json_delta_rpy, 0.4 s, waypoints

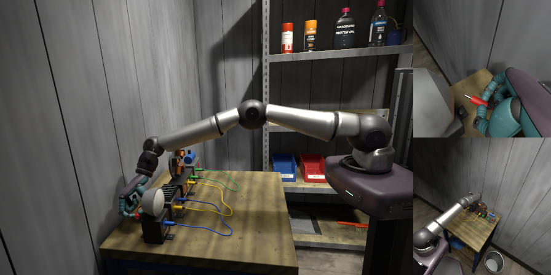R 783 10 46, -24 40 -89, 93 34 -10, 0, tips 18 38 105, 19 59 107, 6 44 63, -10 42 56, -22 41 51. Base. Camera 569 699 498, -3 -96 -29, -100 5 -7

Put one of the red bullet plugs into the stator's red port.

{"arm": {"position": {"x": 0.5, "y": -0.2, "z": 2.3}, "rotation": {"roll": 0.0, "pitch": 0.1, "yaw": 0.0}, "thumb": {"thumb_x": 2.1, "thumb_y": 16.5, "thumb_z": -11.4}, "index": {"index_x": 3.7, "index_y": -17.4, "index_z": -11.2}, "middle": {"middle_x": 0.0, "middle_y": 0.2, "middle_z": 0.0}, "ring": {"ring_x": -0.3, "ring_y": -0.5, "ring_z": 0.1}, "little": {"little_x": 0.5, "little_y": -0.4, "little_z": 0.3}}}
